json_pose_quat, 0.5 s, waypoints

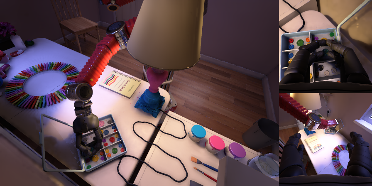R 475 -27 1142, -9 93 -36, 96 17 21, 126, tips 18 -74 147, 18 74 147, -18 74 147, -18 -74 147. L 550 593 772, -3 63 -78, 100 4 0, 0, tips 18 8 146, 18 -6 146, -18 -13 145, -18 14 146. Camera 466 819 1336, -25 -63 -74, -96 28 8
{"right": {"position": [0.475, -0.027, 1.142], "rotation": [0.373, -0.483, -0.669, -0.424], "gripper": 0.126, "thumb": [0.018, -0.074, 0.147], "index": [0.018, 0.074, 0.147], "middle": [-0.018, 0.074, 0.147], "ring": [-0.018, -0.074, 0.147]}, "left": {"position": [0.550, 0.593, 0.772], "rotation": [0.242, -0.653, -0.680, -0.230], "gripper": 0.000, "thumb": [0.018, 0.008, 0.146], "index": [0.018, -0.006, 0.146], "middle": [-0.018, -0.013, 0.145], "ring": [-0.018, 0.014, 0.146]}}

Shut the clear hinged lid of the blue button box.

{"left": {"gripper": 0.017, "thumb": [0.018, 0.017, 0.147], "index": [0.018, -0.017, 0.147], "middle": [-0.018, -0.020, 0.148], "ring": [-0.018, 0.017, 0.147]}}
